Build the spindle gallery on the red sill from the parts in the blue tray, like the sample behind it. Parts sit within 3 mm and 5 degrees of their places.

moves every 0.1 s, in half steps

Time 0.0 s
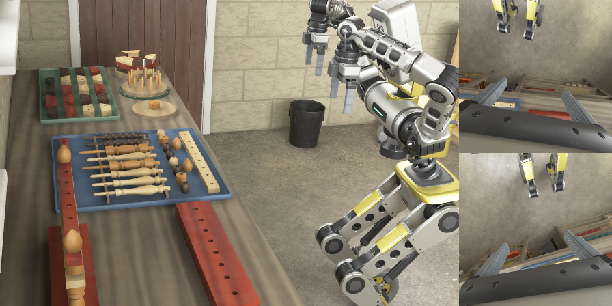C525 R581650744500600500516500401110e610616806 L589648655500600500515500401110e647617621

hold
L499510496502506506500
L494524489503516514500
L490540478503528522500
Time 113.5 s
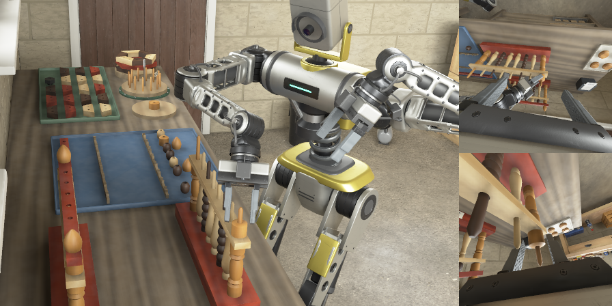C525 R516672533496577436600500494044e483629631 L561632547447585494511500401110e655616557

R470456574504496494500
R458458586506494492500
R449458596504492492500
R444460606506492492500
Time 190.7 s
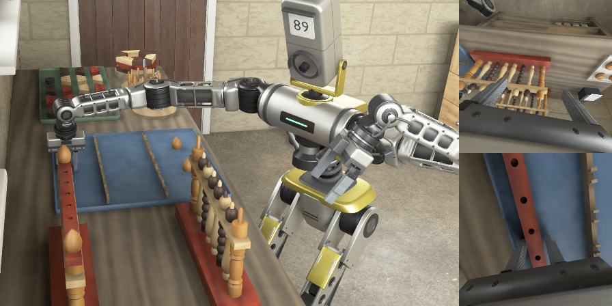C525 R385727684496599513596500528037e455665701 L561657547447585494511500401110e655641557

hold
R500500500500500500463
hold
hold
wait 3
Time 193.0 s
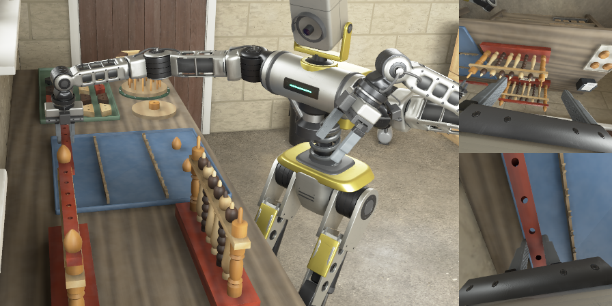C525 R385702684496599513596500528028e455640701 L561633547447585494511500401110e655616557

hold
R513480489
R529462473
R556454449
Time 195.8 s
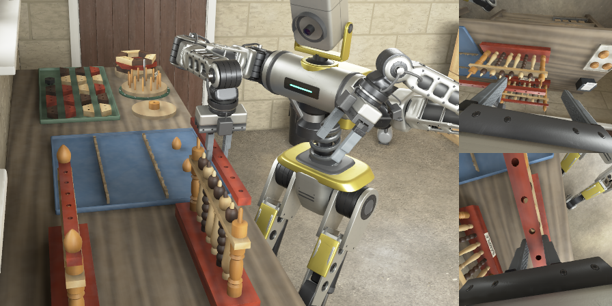C525 R503657576496599514596500528028e481611636 L561633547447585494511500401110e655616557

R504508494
hold
hold
hold
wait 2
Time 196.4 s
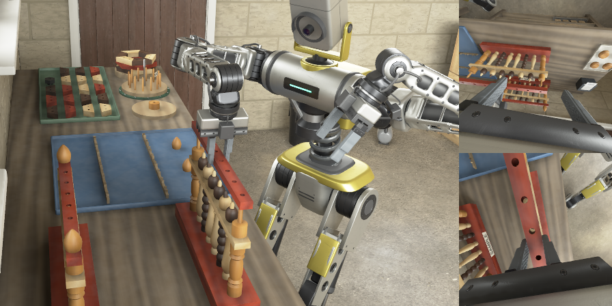C525 R504658575496599513596500528028e481612635 L561633547447585494511500401110e655616557

R500512500
R498522501
R498526501
R500522500
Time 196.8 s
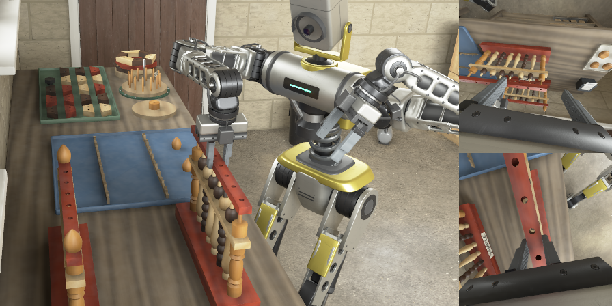C525 R504662575496599513596500528028e481614636 L561633547447585494511500401110e655616557

R503522501
R501524502
R500526500
R500524500
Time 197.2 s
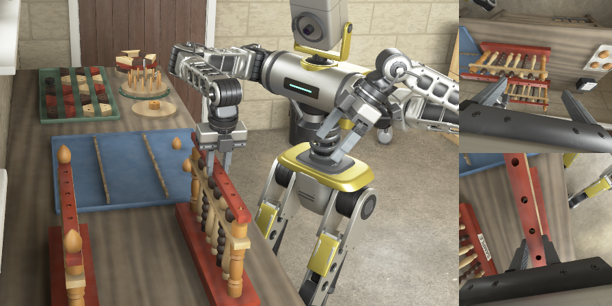C525 R504667576496599513596500528028e480617635 L561632547447585494511500401110e655616557

R500520500
R500514500
R500508500
hold
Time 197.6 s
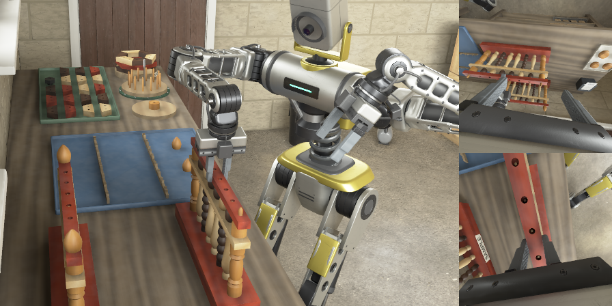C525 R504670576496599513596500528028e479618635 L561632547447585494511500401110e655616557

hold
R500502500500500500513
hold
hold
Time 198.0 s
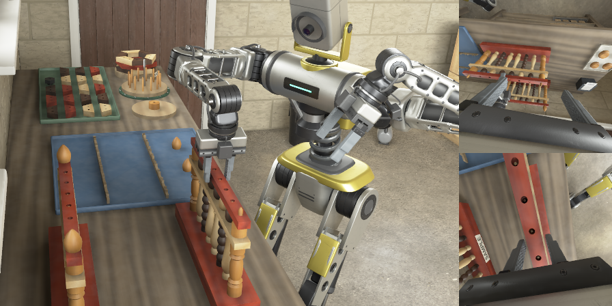C525 R504671576496599513596500528041e479619635 L561633547447585494511500401110e655616557

hold
R500500500
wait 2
R499480503
R494462506497500499500e494476513
R480462522494500496500e474478530
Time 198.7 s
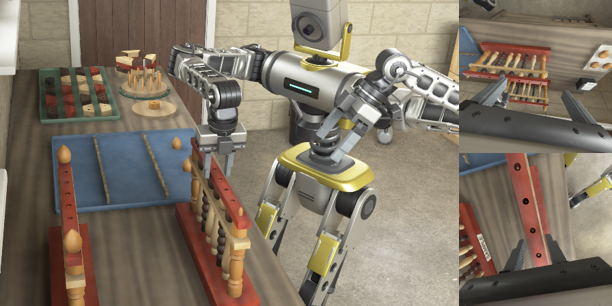C525 R503667576496599512596500528041e479616636 L561633547447585494511500401110e655616557

R465476540492500494500e452484557
R446482559487502494500e434494580
R436482573483502493500e426502604
R428486586480500492500e427508625
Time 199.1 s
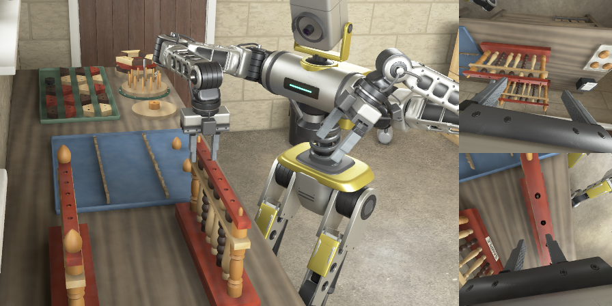C525 R493662588501600503596499528041e466615653 L561633547447585494511500401110e655616557

R427494595480500490500
R431506600480500490500
R437520606480500492500
R449534609481500494500
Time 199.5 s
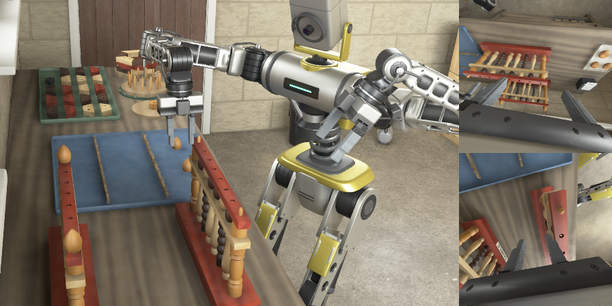C525 R478663609507599487596497528041e455621684 L561632547447585494511500401110e655616557

R458542610481500494500
R468548610479500495500
R477552612479500495503
R488558612481502494500
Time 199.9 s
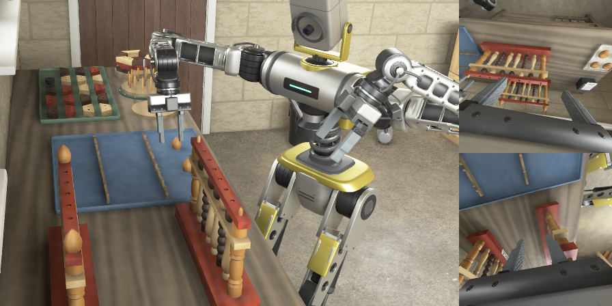C525 R472673632511595472596498529044e459630719 L561632547447585494511500401110e655616557

R495560609481502494500
R506562608482500496500
R510562609482500496500e620498620 Le500500500
R514562609482502496500e628496602
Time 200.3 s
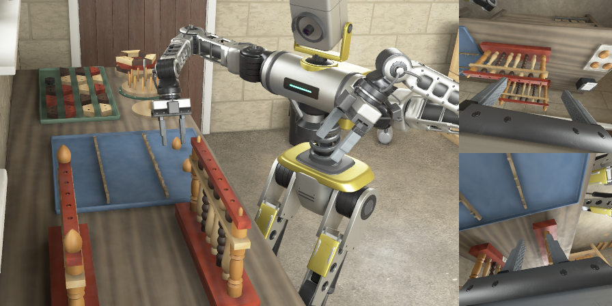C525 R472686655514590459596498529044e481631748 L561632547447585494511500401110e655616557

R518562608482502496500
R523562609482500496500
R523562609484500497500
R524562606484500497500e610506532
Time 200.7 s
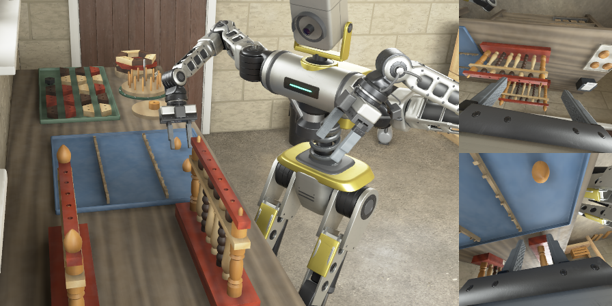C525 R477700678516583446596499528044e508629762 L561633547447585494511500401110e655616557

R524560600484500497500
R518554576487498498500
R510546547493498498500
R505528521497498499500
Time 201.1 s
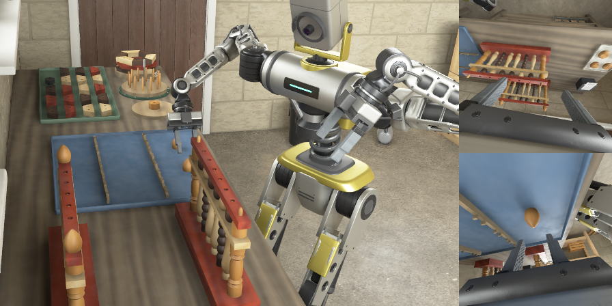C525 R481712695518577438596500528044e522634764 L561632547447585494511500401110e655616557

R503510508500500500500
hold
hold
hold
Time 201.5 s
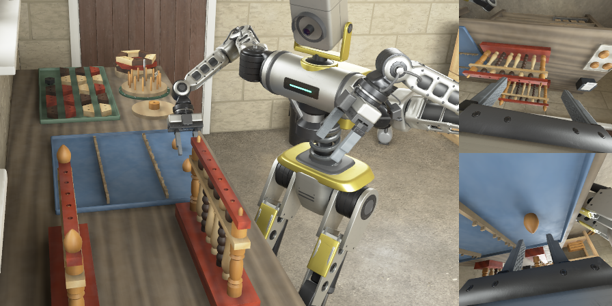C525 R481712695518577438596500528044e523634764 L561632547447585494511500401110e655616557

R497520499
R497540497
R497552497
R499550498
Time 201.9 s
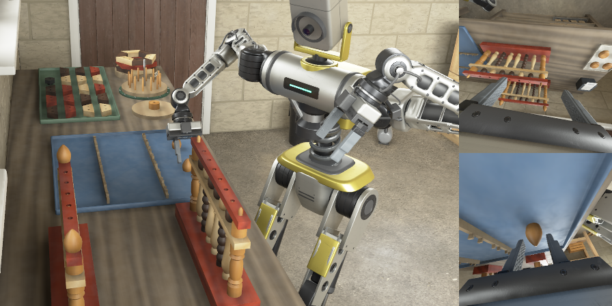C525 R481721695518577438596500528044e519636764 L561632547447585494511500401110e655616557

R500536500
R500522500
hold
hold
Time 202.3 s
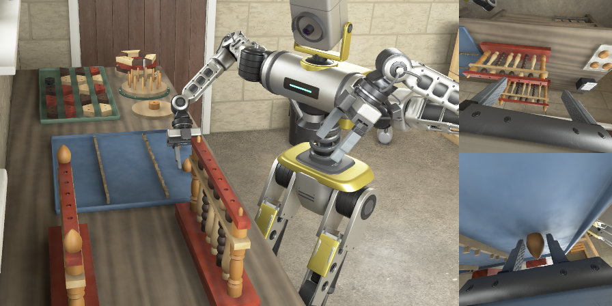C525 R481725695518577438596500528044e516639763 L561632547447585494511500401110e655616557

hold
R500500500500500500460
R500500500500500500460
R500500500500500500468
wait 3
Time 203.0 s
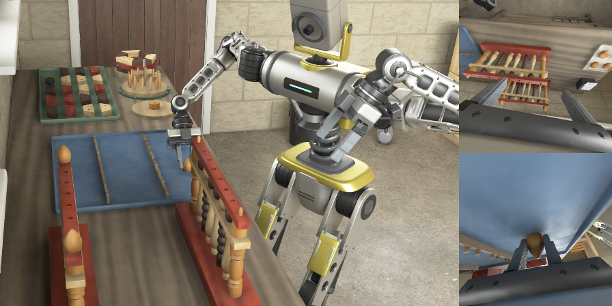C525 R481725695518577438596500528032e516639763 L561632547447585494511500401110e655616557

R500476500
R498450494
R495430466
R489422432501502497500e480482498
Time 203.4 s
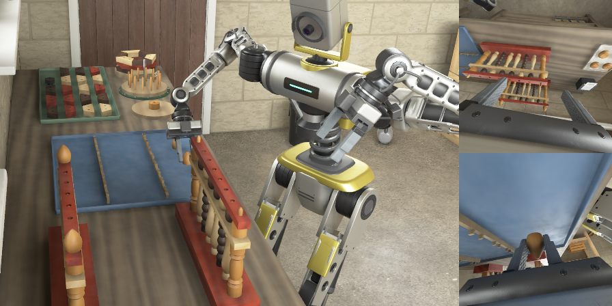C525 R480716692518577439596500528031e518635764 L561632547447585494511500401110e655616557

R484424404501504497500e451486492
R480430388501506497500e422490482
R480436382501506497500e406494473 L500500500
R482438379501506497500e398502461
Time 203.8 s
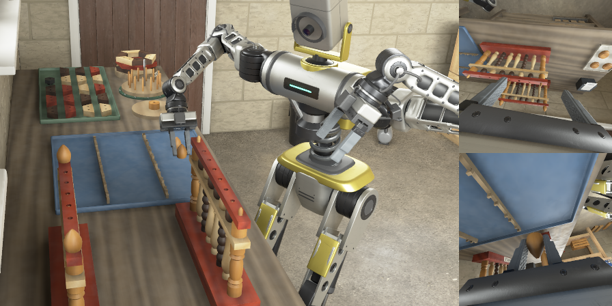C525 R476701670517578440597498525031e503632760 L561633547447585494511500401110e655616557

R484438379501508497500e394504450
R490440379501508497500
R494440377501508497500
R497440376499508498500
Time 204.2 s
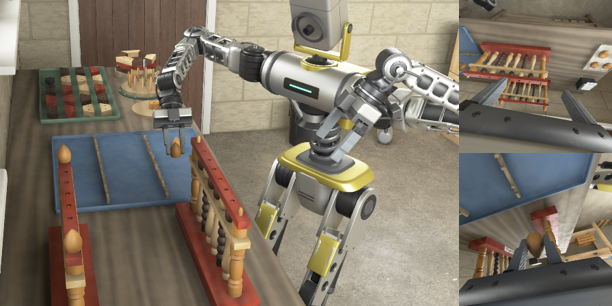C525 R474688644515578440598496520031e480633747 L561632547447585494511500401110e655616557

R502442377499508498500
R506446375499508498500
R512448375501508497500e427480373
R518450375500508500500e440470370
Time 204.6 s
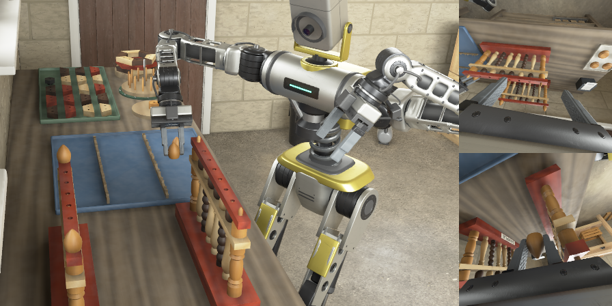C525 R475676617513579440599495515031e461630722 L561632547447585494511500401110e655616557

R527454374500508500500e456466365
R533458374498508501500
R542462376498508501500
R547466378499508503500
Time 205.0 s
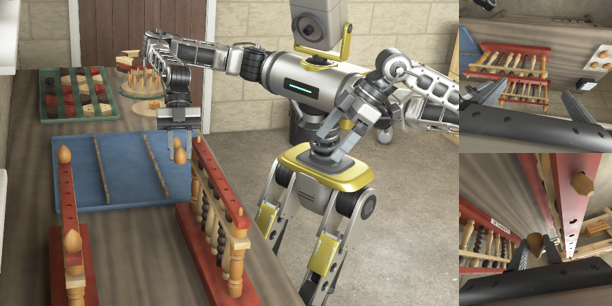C525 R482667591509579439599495509031e454624693 L561632547447585494511500401110e655616557

R553470378499508503500e514470364
R558474379497508503500e528470368
R561478382496510501500e542474371
R563478383498510501500
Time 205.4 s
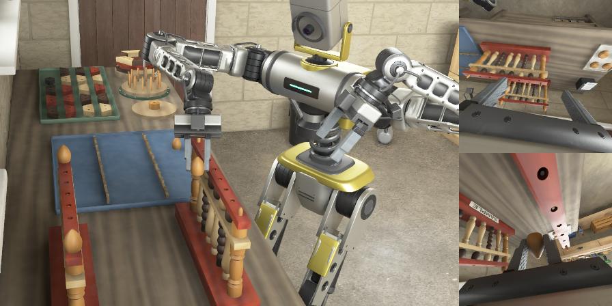C525 R494661565504578438600497503031e460618664 L561632547447585494511500401110e655616557

R568480385499508503500
R571484387497508503500
R572488389497508503500e589490395
R569490394497508503500
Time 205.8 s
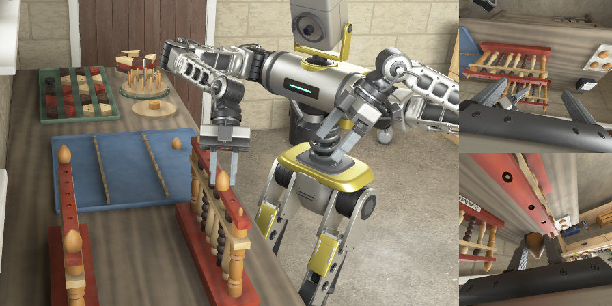C525 R509657540499578437600499497031e476615639 L561632547447585494511500401110e655616557

R553500420499506503500
R533512448498504501500
R512514475
R503508490
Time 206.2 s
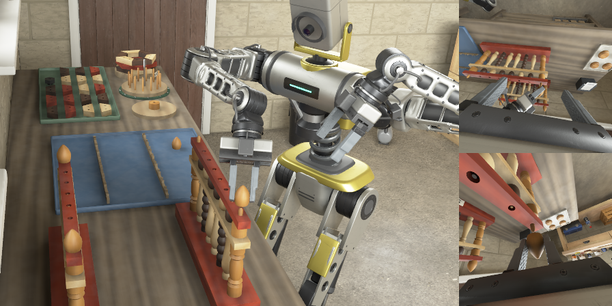C525 R517658528496577436600500494031e489617629 L561632547447585494511500401110e655616557

hold
hold
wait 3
R498510501
R498520501501500502500
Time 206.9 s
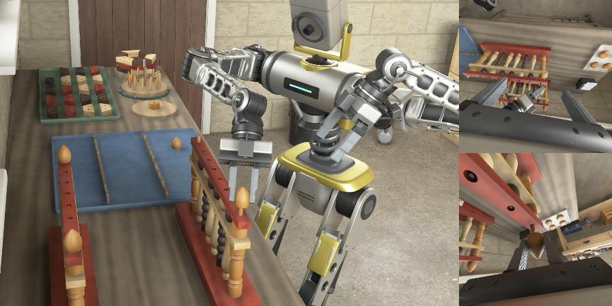C525 R517659528496577436600500494031e489617628 L561632547447585494511500401110e655616557

R498524501
R500522500
R500520500
R500516500
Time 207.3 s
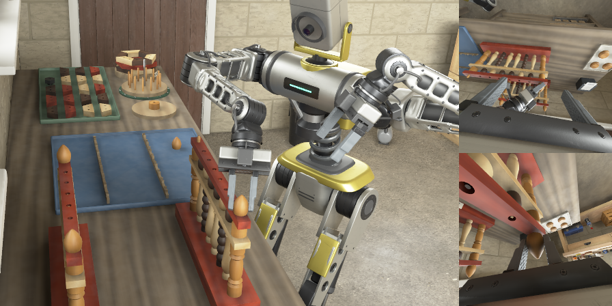C525 R517664528496577436600500494031e488620628 L561632547447585494511500401110e655616557

hold
hold
hold
hold
R500502500500500500513
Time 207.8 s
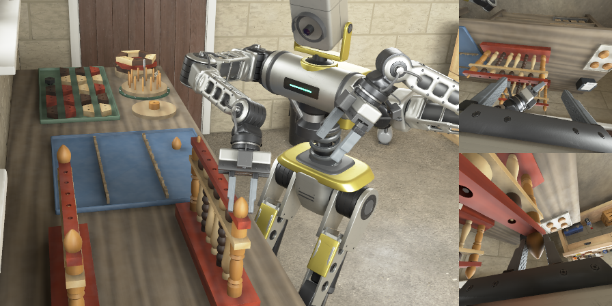C525 R517665528496577436600500494036e488620628 L561632547447585494511500401110e655616557

hold
hold
R500500500
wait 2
R500484513
R501470527e482474517
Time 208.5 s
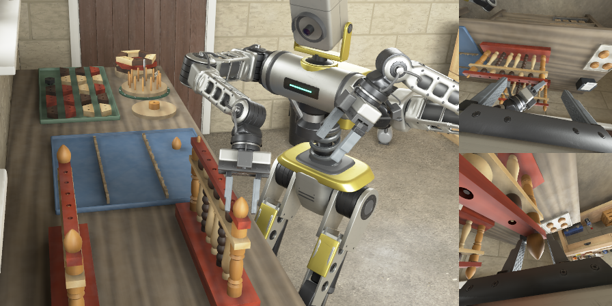C525 R517664529496577436600500494045e487620629 L561632547447585494511500401110e655616557

R490466544e468466530
R476474559502498499500
R453486578504498501500
R437496594506496500500
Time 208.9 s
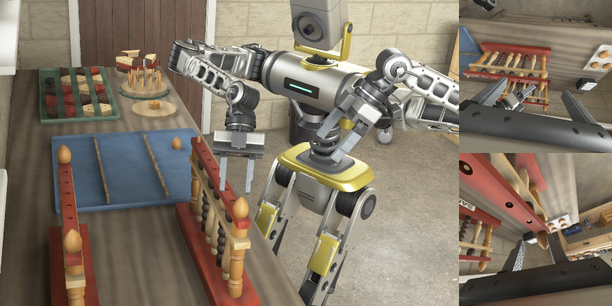C525 R512658541496577437600501495045e478614638 L561632547447585494511500401110e655616557

R426502606506494500500e421494597
R423506609506494500500e427498608
R424510611506494500500e437502613
R427512614506494500500
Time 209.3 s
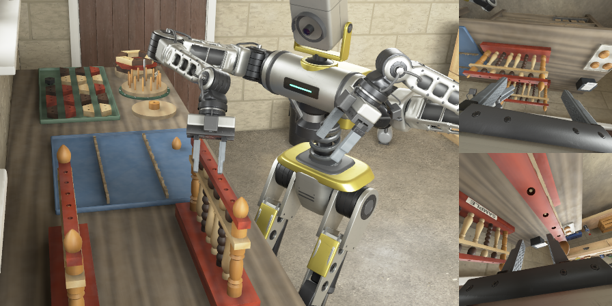C525 R496659564499580440600501499045e462614660 L561633547447585494511500401110e655616557

R430514615506494500500
R435518618506492500500
R438522621507492502500
R442524621507494502500e493524632
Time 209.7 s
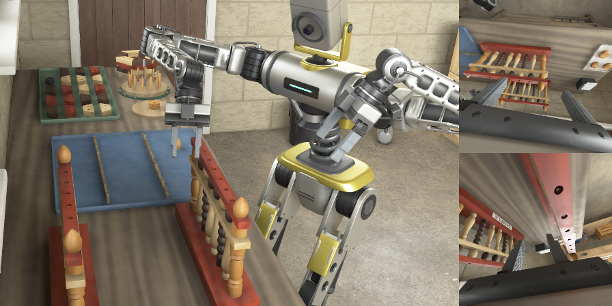C525 R482663589501582443600501504045e455619687 L561632547447585494511500401110e655616557

R449528623508494499500e506524629
R454530624508494499500e518528633
R457532627507494502500e532534631
R461534628507494502500e546536632
